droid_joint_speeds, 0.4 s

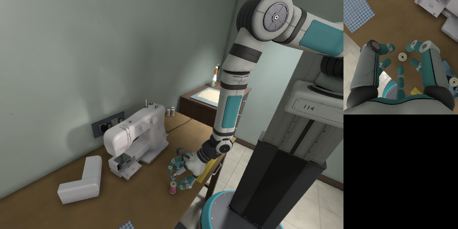R joints 45 70 114 1 -42 144, 419 -365 107, 43 -44 -79, -87 5 -50, 52, tips 0 -34 147, 32 -10 147, 20 27 147, -21 28 147, -33 -11 146. Torso joints 908. Camera 805 -138 676, -70 -51 -50, -62 78 7

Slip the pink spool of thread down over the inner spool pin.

[0.03, 0.16, -0.17, -0.01, 0.01, 0.00, 0.67, 0.000, 0.000, 0.000, 0.000, 0.000, 0.000, 0.000, 0.000, 0.000, 0.000, 0.000, 0.000, 0.000, 0.000, 0.000, 0.000]
